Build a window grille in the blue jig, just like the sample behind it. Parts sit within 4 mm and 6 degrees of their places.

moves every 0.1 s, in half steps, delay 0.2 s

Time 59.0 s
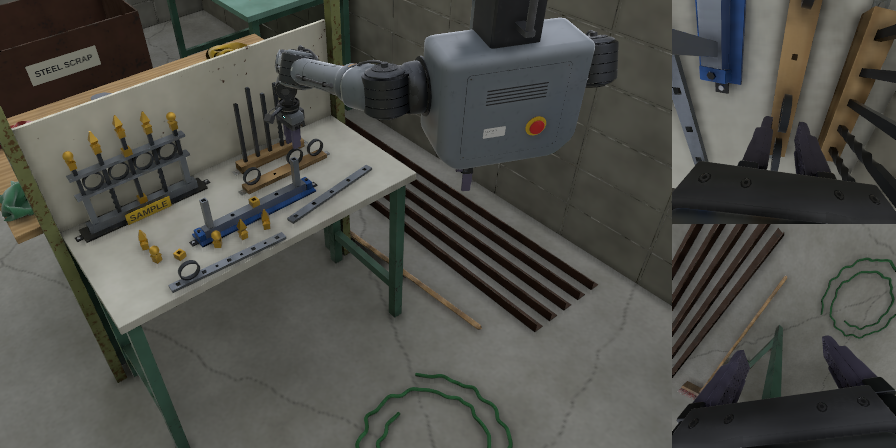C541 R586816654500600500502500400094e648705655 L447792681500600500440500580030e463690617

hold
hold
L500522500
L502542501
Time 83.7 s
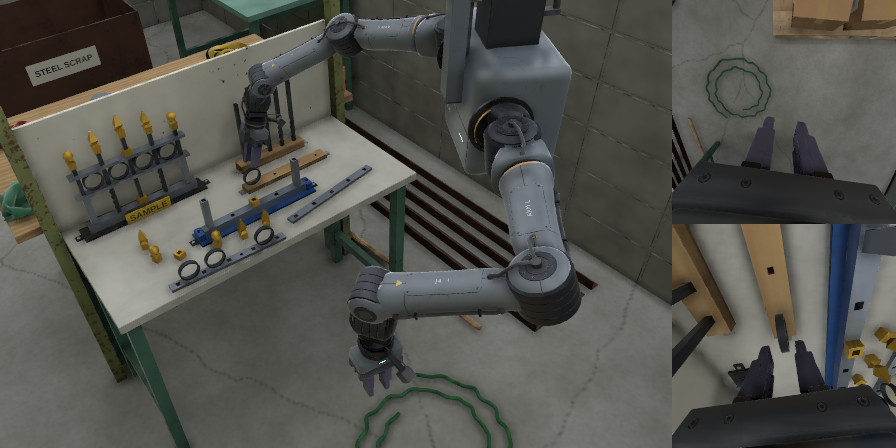C541 R414792657479597485560500420029e495689662 L505775431500600500411500455026e567677408

R491532495
R496518500
hold
hold
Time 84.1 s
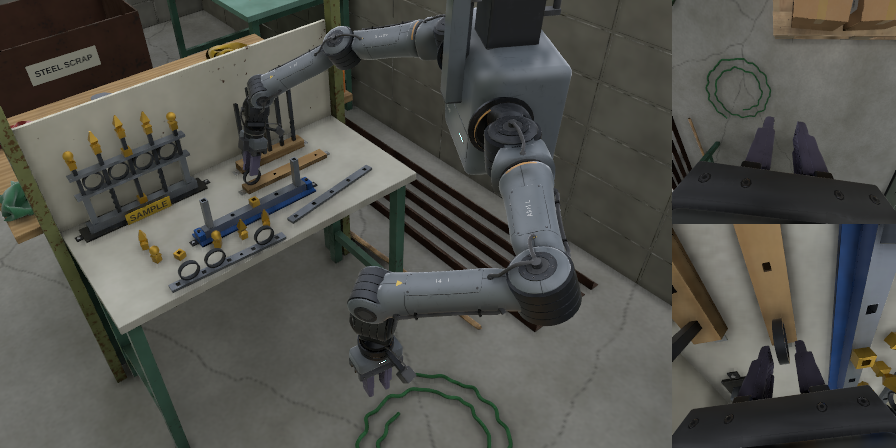C541 R412800656479597485560500420029e492696655 L505775431500600500411500455026e567677408

R500500500500500500470
hold
hold
hold
hold
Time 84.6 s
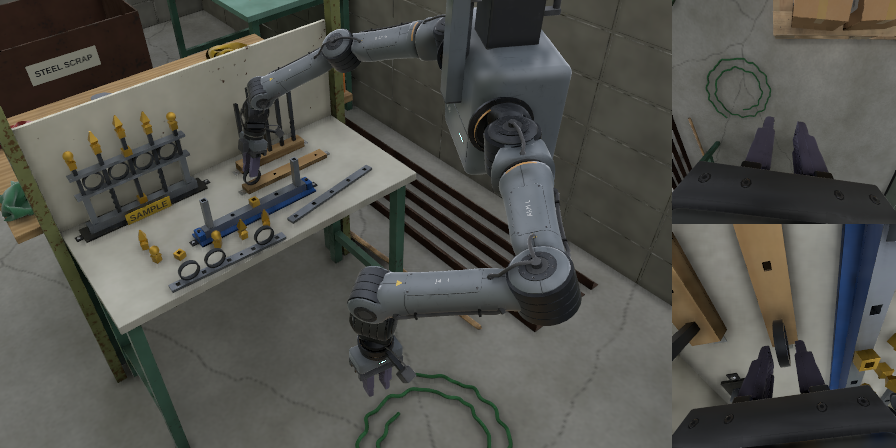C541 R412801655479597485560500420029e492697654 L505775431500600500411500455026e567677408

hold
hold
hold
R500480500
R500462500e503462525
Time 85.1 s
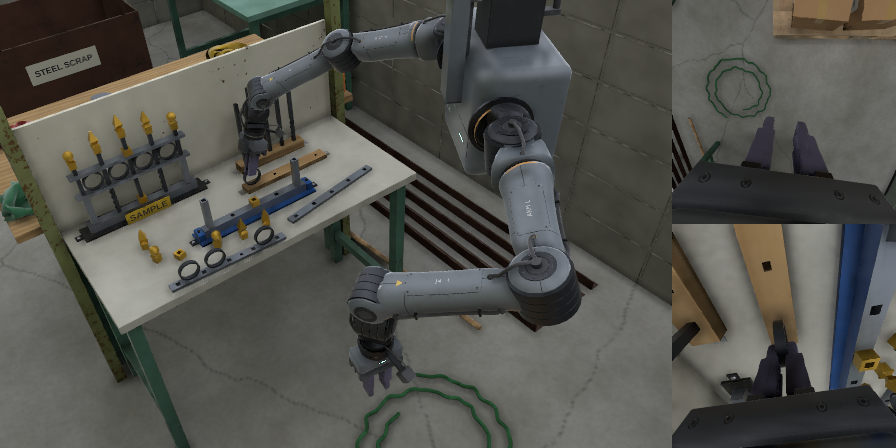C541 R412801655479597485560500420011e492697654 L505775431500600500411500455026e567677408

R500446496
R499440486
R501438461
R502438436
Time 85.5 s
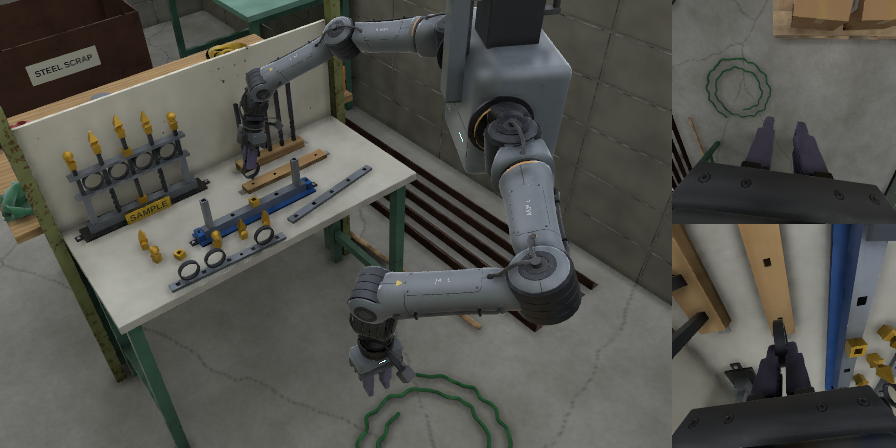C541 R412792655479597485560500420011e493690659 L504775431500600500411500455026e567677408

R502446417500502500500
R503458408
R505468404498502499500
R504472402e482484475
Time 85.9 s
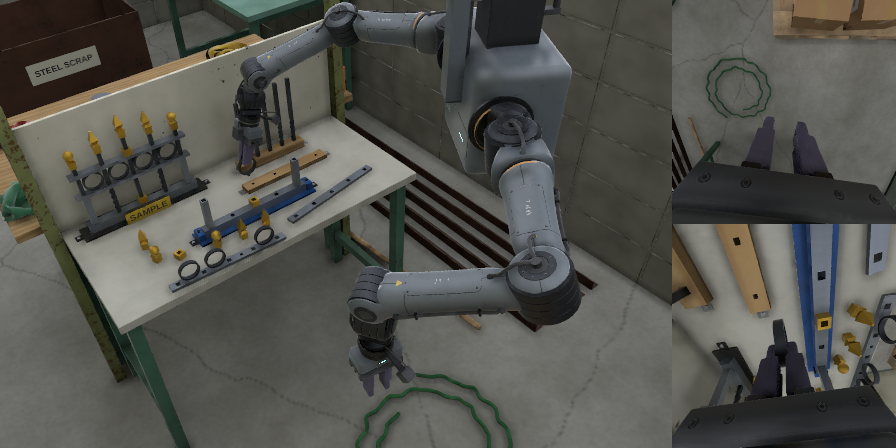C541 R412779640479597485559501419011e494682663 L505775431500600500411500455026e567677408

R505480400e482484468
R505488400500502500500
R502496401
R502504401
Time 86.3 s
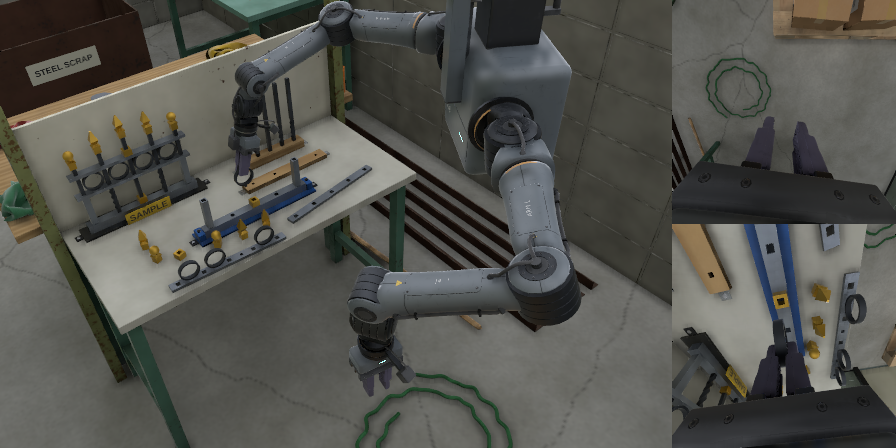C541 R413774618479597485558500419011e491678658 L504775431500600500411500455026e567677408

R501512400500502500500
R498522403
R497536405
R495544412500502500500e483528417
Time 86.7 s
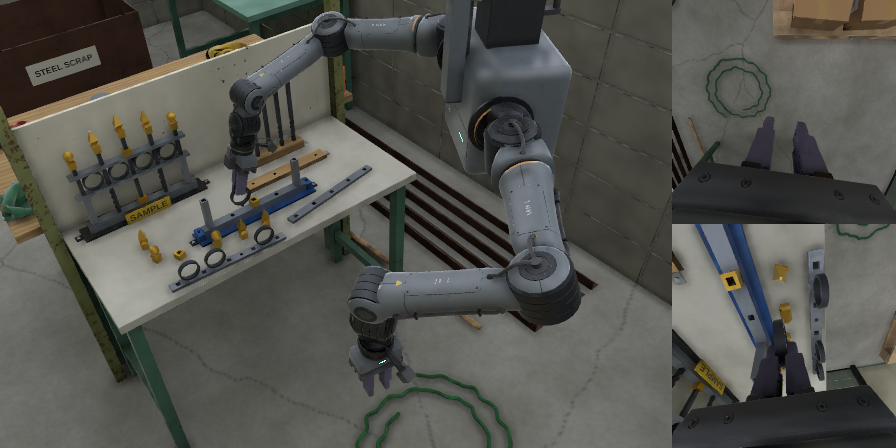C541 R413776595479597485557500418011e485681646 L504775431500600500411500455026e567677408

R496560422e492534418
R495568436
R498564461
R498550485
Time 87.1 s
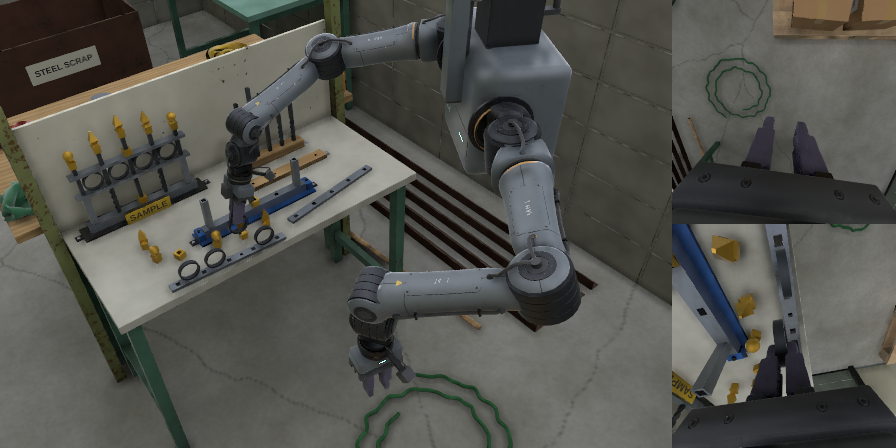C541 R412788577479597486556500417011e482688628 L504775431500600500411500455026e567677408

R498528499
R500508500
hold
hold
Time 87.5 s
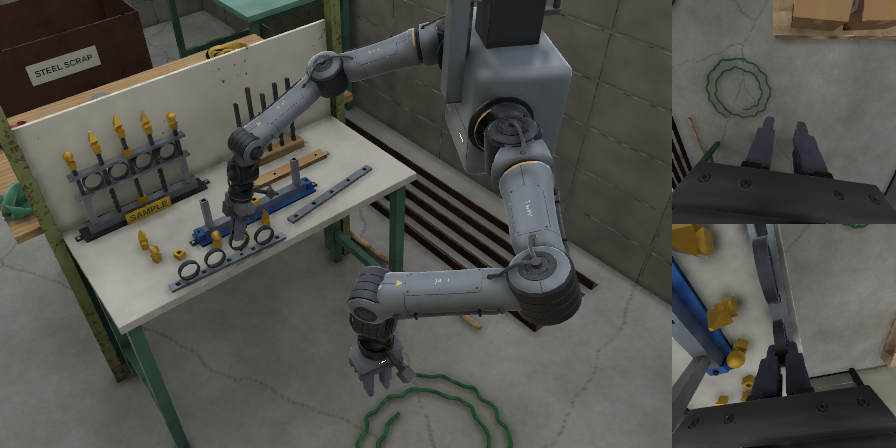C541 R411797573479597486556500417011e482695618 L505775431500600500411500455026e567677408

R498508499
R498516499
R498520499
R500518500
R500516500
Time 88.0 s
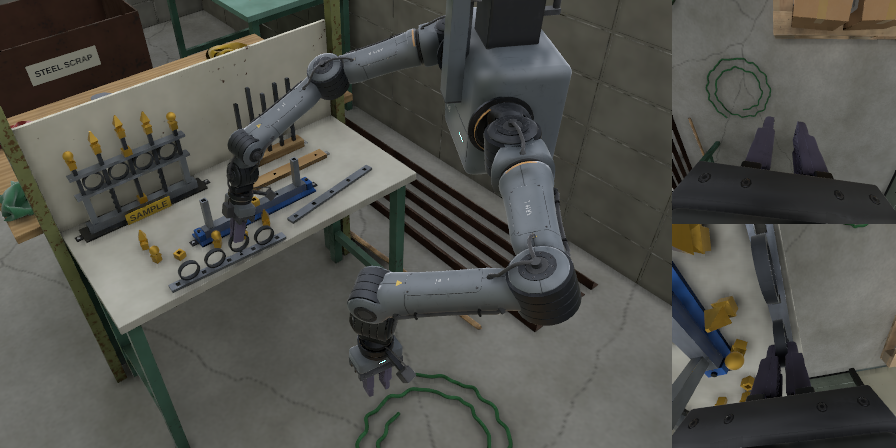C541 R411798573479597486556500417011e483697617 L505775431500600500411500455026e567677408

R500514500
R500510500
hold
hold
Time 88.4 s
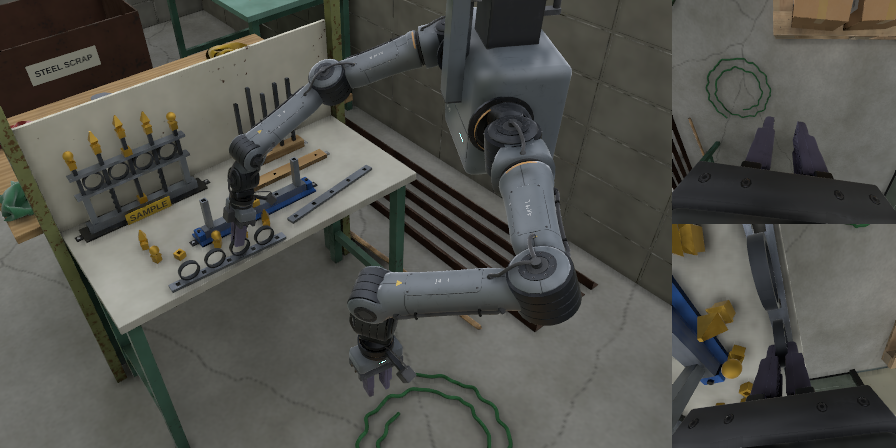C541 R411802573479597486556500417011e484699614 L505775431500600500411500455026e567677408

R500502500500500500515
hold
hold
hold
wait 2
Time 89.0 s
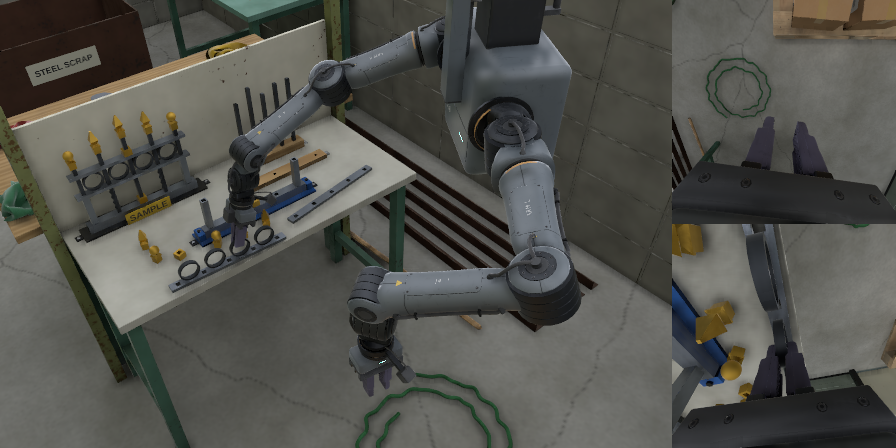C541 R411802573479597485556500417011e484700614 L505775431500600500411500455026e567677408

hold
hold
hold
hold
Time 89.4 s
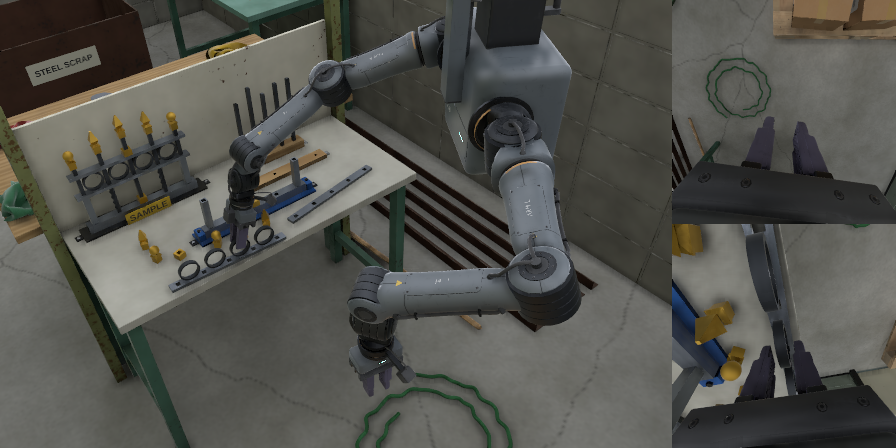C541 R411803573479597486556500417026e484700614 L505775431500600500411500455026e567677408

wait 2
R506474506
R512446515500500500503
R513428536e490444581
R518422555
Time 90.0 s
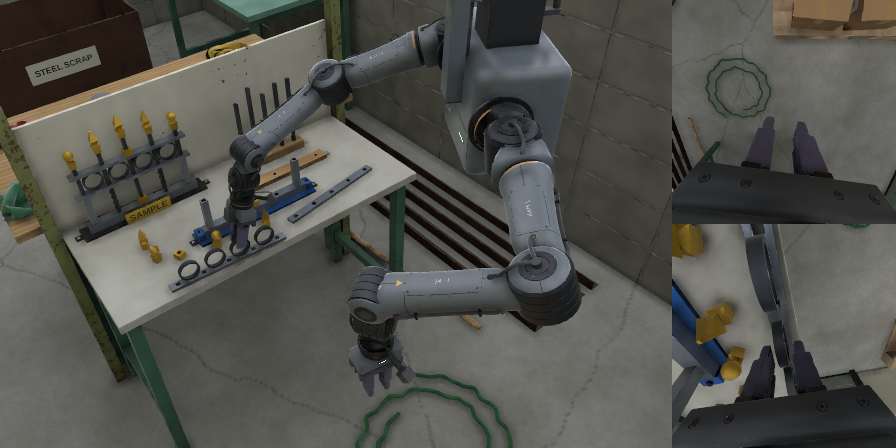C541 R412801573479597485556500417026e483698616 L505775431500600500411500455026e567677408

R522428572
R520436582
R518444589
R516448589e529462583
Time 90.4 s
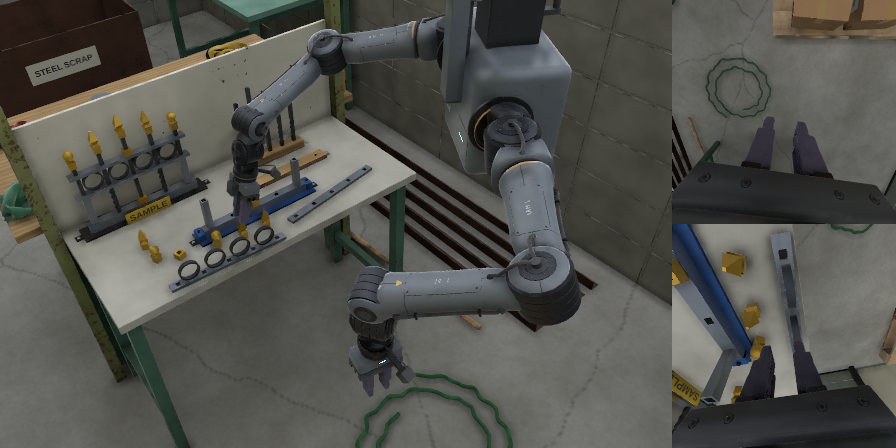C541 R416784584479597486556500417026e483686637 L504775431500600500411500455026e567677408

R516452589e531462575
R516452592500498500500
R516450592
R517448590
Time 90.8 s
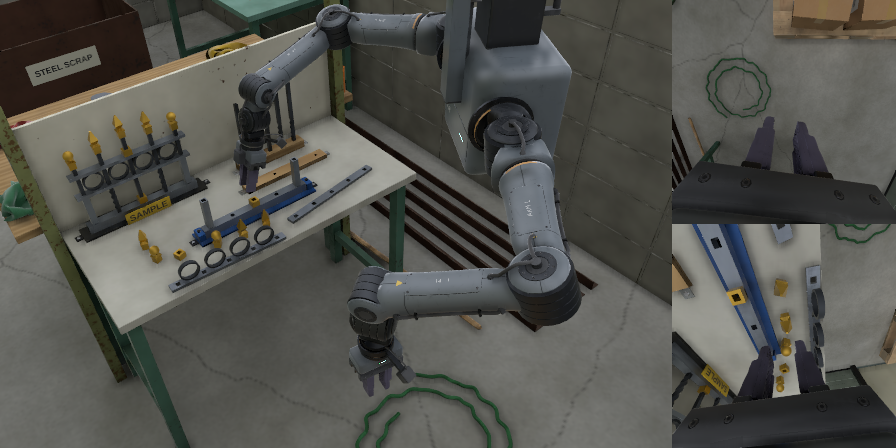C541 R420771606479597485556500417029e492676660 L504775431500600500411500455026e567677408

R517444588
R518442586
R519442584501498498500e545466549
R519440584
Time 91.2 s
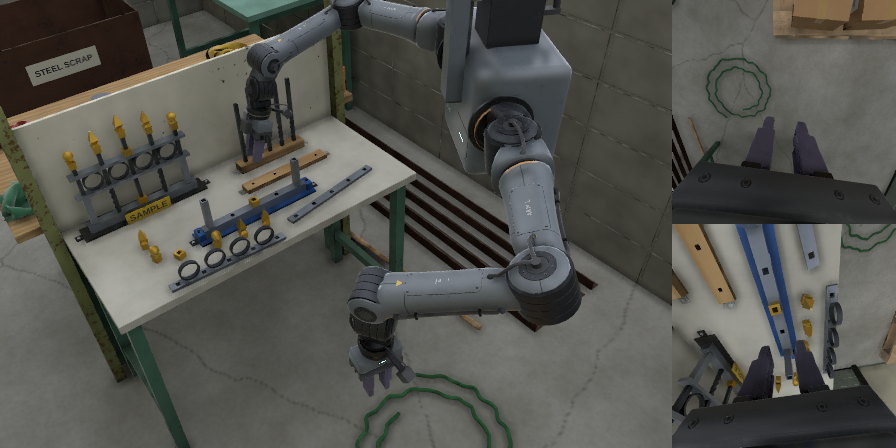C541 R424760624478597485557500418029e499672671 L505775431500600500411500455026e567677408

R517440583
R518444586
R517450588500498500500
R516454592
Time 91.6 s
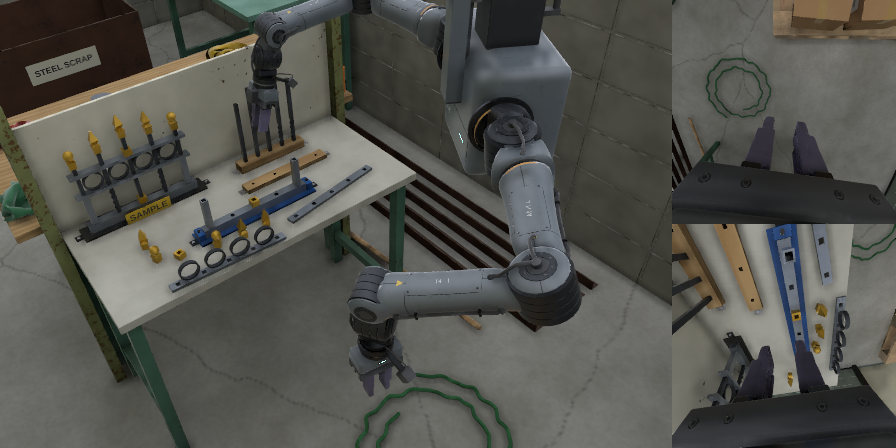C541 R428747643479597485557500418029e510666681 L504775431500600500411500455026e567677408

R514462595
R512472599e527488517
R512484603
R511494605500498500500
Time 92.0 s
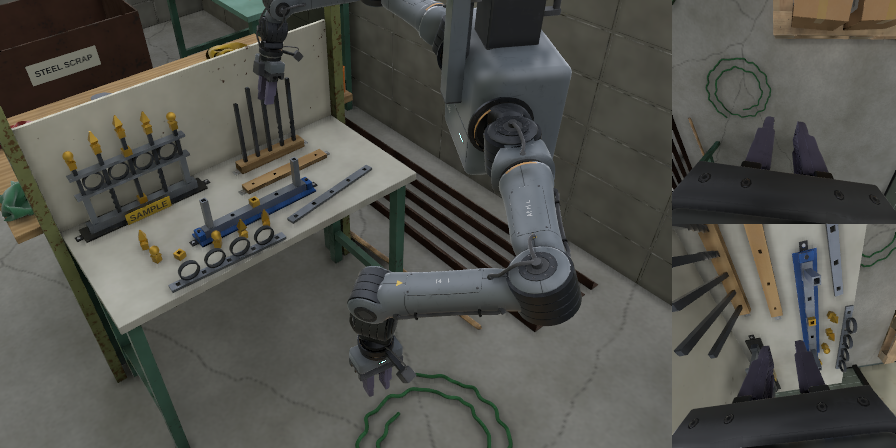C541 R432737663479597485558500419029e519664687 L505775431500600500411500455026e567677408

R509502604
R506508602
R503522598
R501532590
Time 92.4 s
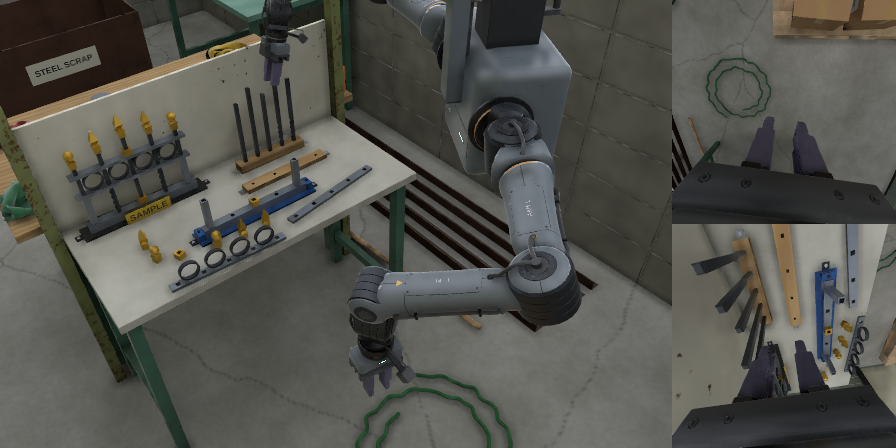C541 R435735687479596484559500419029e522663689 L505775431500600500411500455026e567677408

R498538564
R495536535
R496522514502498501500
R500508504
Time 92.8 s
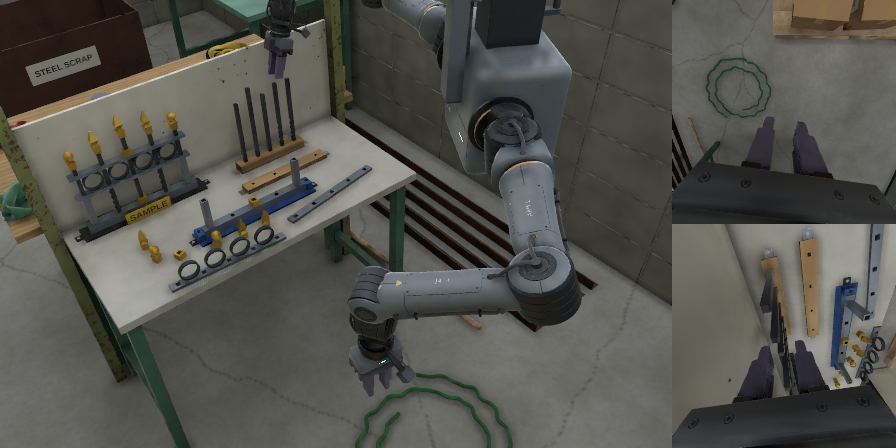C541 R436741705479597484559499419029e517666686 L505775431500600500411500455026e567677408

R499500502
hold
R498502499
R497514498
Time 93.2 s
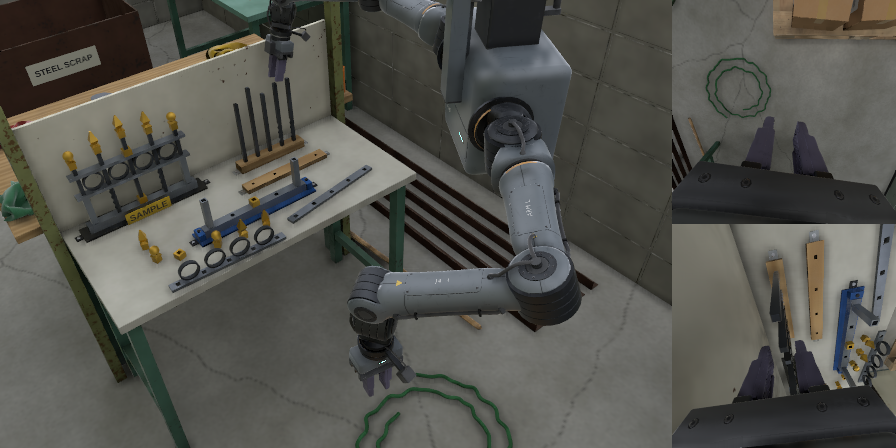C541 R435744707479597485560500420029e516667685 L505775431500600500411500455026e567677408

R495526497
R493534496
R491534495
R494528494
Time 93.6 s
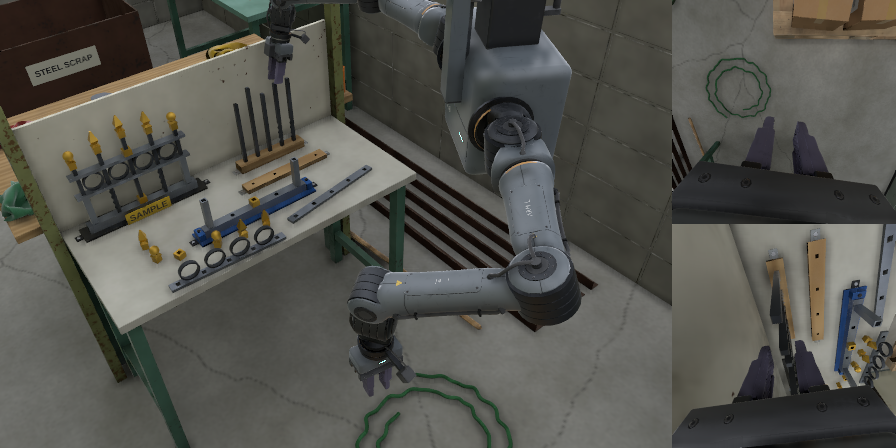C541 R435747707479597485560500420029e515668685 L505775431500600500411500455026e567677408

R495520497
R498510499
R500502500
hold
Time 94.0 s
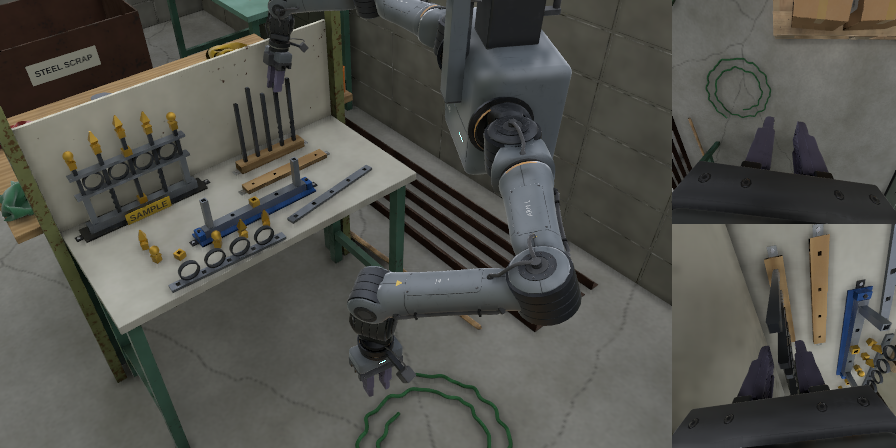C541 R433753706479597485560500420029e513671684 L505775431500600500411500455026e567677408

R500500500501500498470
hold
hold
hold
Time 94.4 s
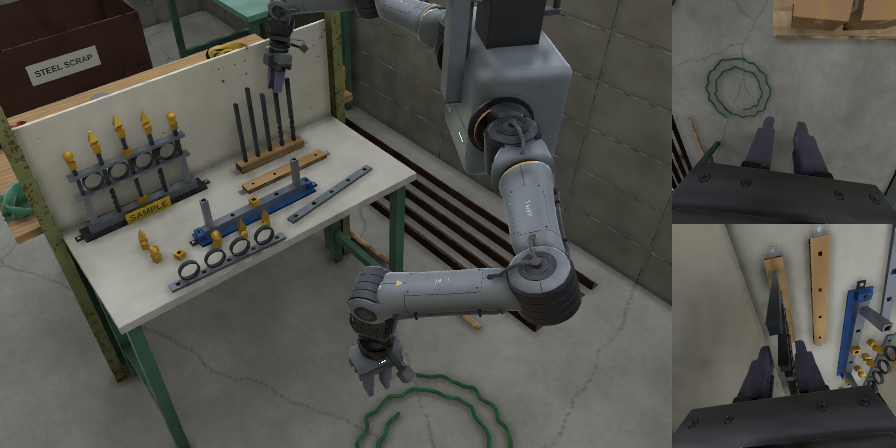C541 R433754706479597485560500420029e513671683 L505775431500600500411500455026e567677408

hold
hold
hold
hold
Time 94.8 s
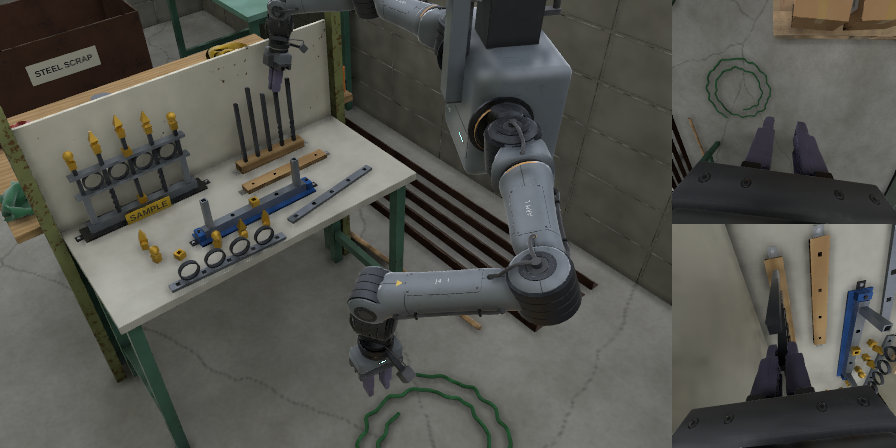C541 R433753706480597485560500420012e513671683 L505775431500600500411500455026e567677408

R500480500
R500460500e503476502
R499448502e503472502
R499444497e505476503
R502440478e517474510
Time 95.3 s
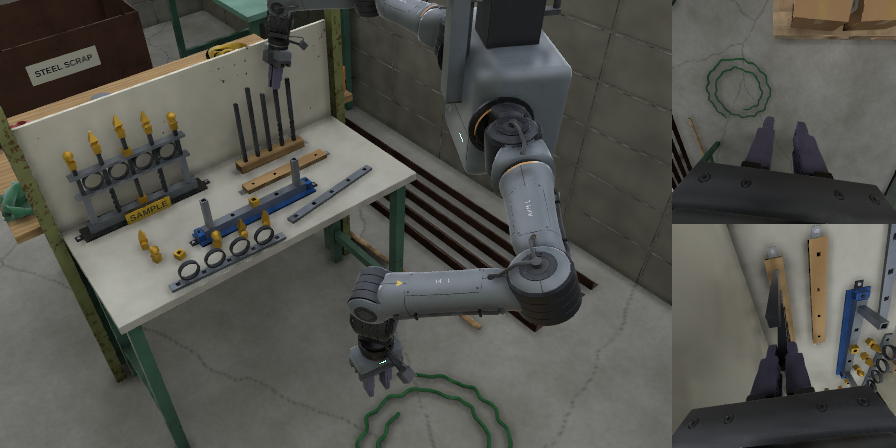C541 R433750706480597485560500420012e513669683 L505775431500600500411500455026e567677408

R505436454e531472519
R506442429497500501500e536478522
R503452411e530476516
R494462398e513482506
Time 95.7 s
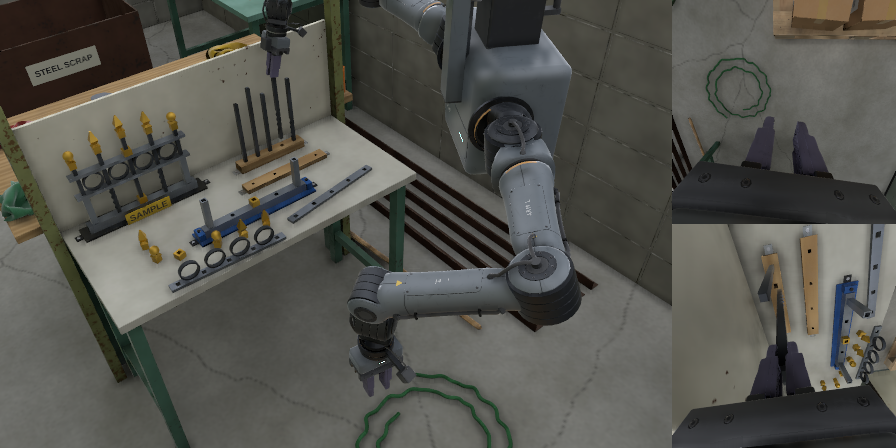C541 R434737701480597486560500420012e517663685 L505775431500600500411500455026e567677408

R485470395e494488494
R473478394e479476480
R466482399500500500500e467472470
R459484402e456478461
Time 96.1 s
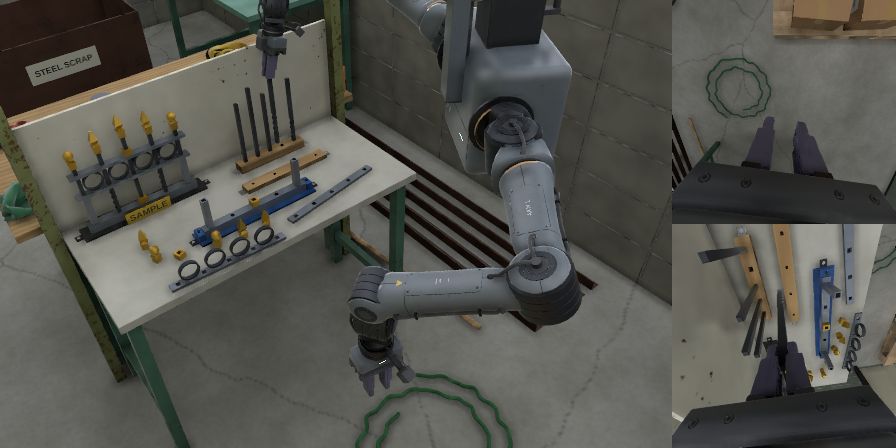C541 R433728679480597485560500420012e520659687 L505775431500600500411500455026e567677408

R453490401e448486454
R450498401e445492448
R452502403e446494443
R452508403e446500439
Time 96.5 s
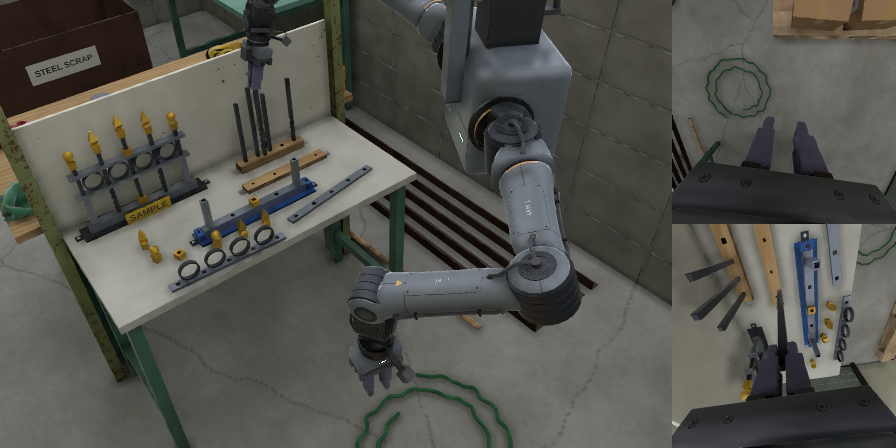C541 R424725657480597485560500420012e510654679 L505775431500600500411500455026e567677408

R451512404e447500433
R452520405
R457526406
R460536408
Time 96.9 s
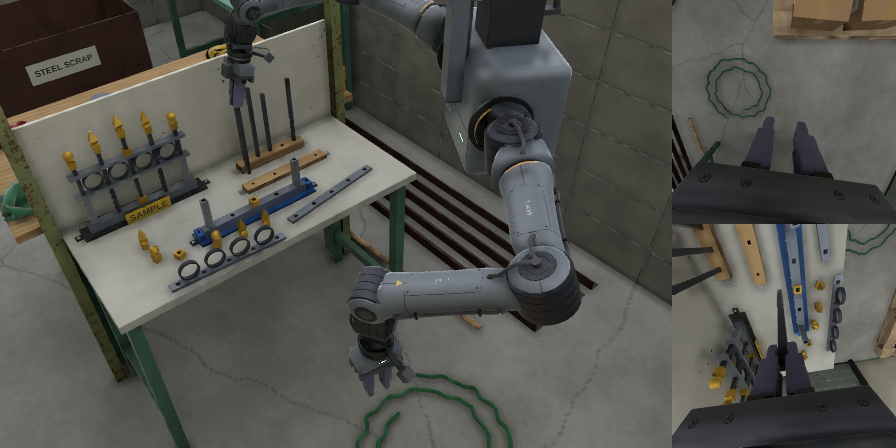C541 R412727635480597484560500420012e498654665 L505775431500600500411500455026e567677408

R464546417
R474550442
R487544468
R495526490
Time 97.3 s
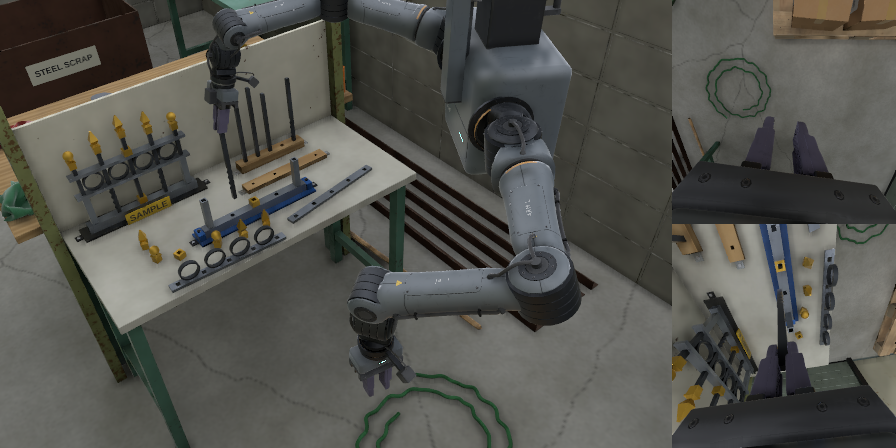C541 R403736615480597484560500420012e487659648 L505775431500600500411500455026e567677408

hold
hold
hold
hold
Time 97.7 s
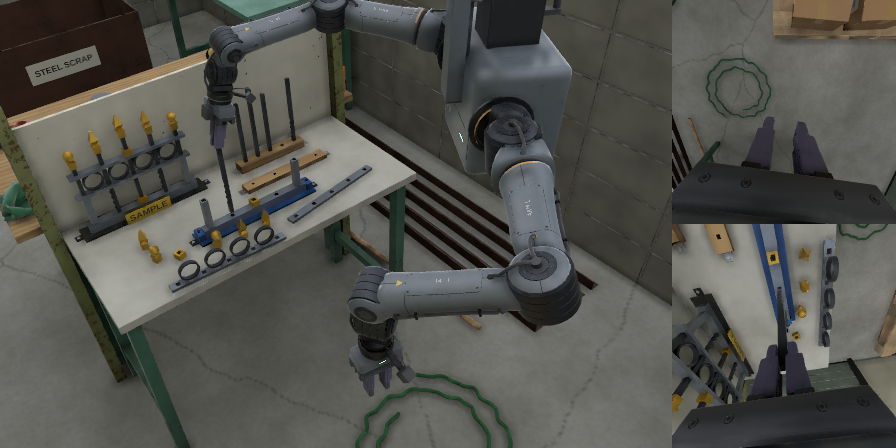C541 R401743610480597485560500420012e485663644 L505775431500600500411500455026e567677408

hold
R500506500
R502516501
R502520501
R500518500
R500520500
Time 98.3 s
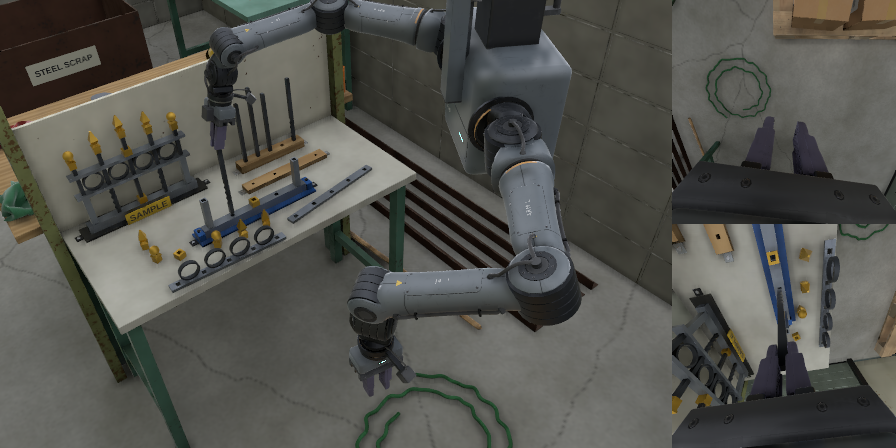C541 R401744611480597485560500420012e485664644 L505775431500600500411500455026e567677408

R500522500
R500522500
R500516500
R500508500
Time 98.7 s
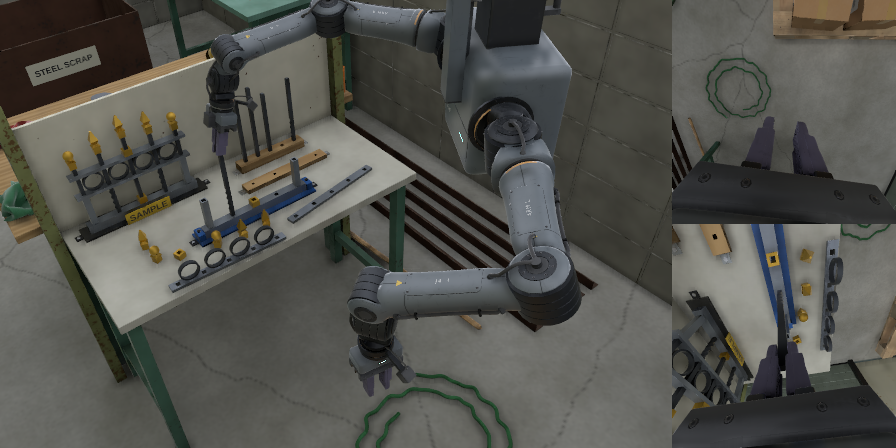C541 R402749611480597485560500420012e485666644 L505775431500600500411500455026e567677408

hold
hold
R500500500500500500515
hold
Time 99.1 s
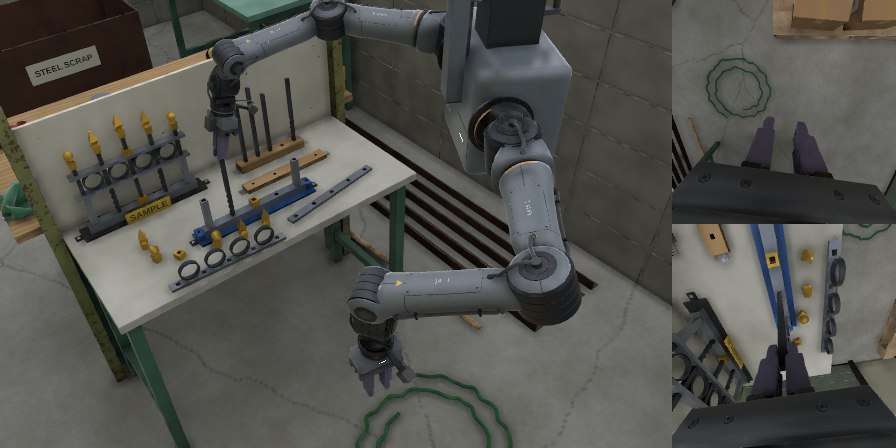C541 R402752611480597485560500420012e485668644 L505775431500600500411500455026e567677408

hold
hold
hold
hold
hold
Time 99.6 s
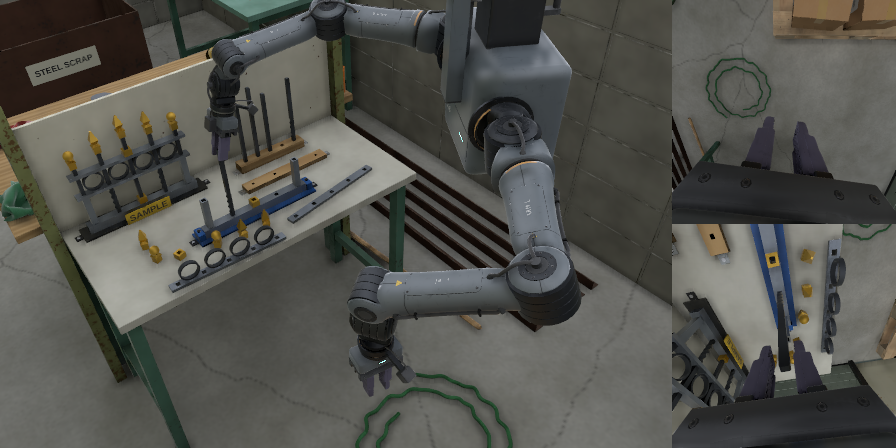C541 R402752611480597485560500420027e485668644 L504775431500600500411500455026e567677408

hold
hold
R506474506500496500500
R512446512501492498503
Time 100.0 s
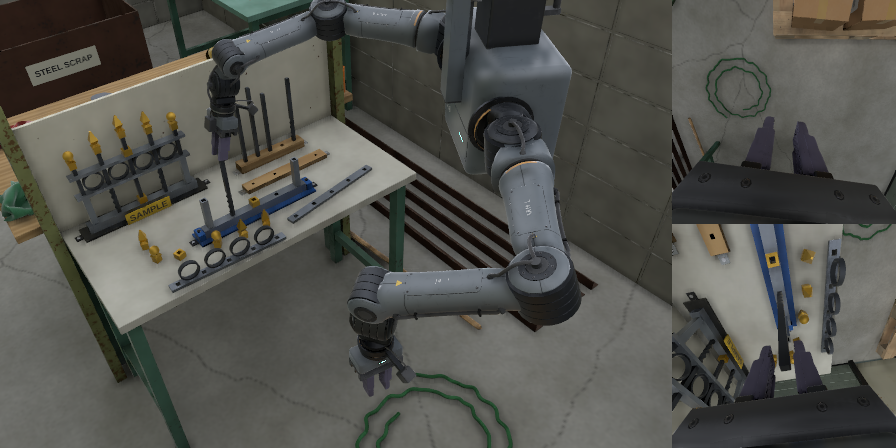C541 R402752611480597485560500420027e485668644 L505775431500600500411500455026e567677408

R518426520505480496500
R523420531508470491500
R528424546508466491500
R528438562510464492500
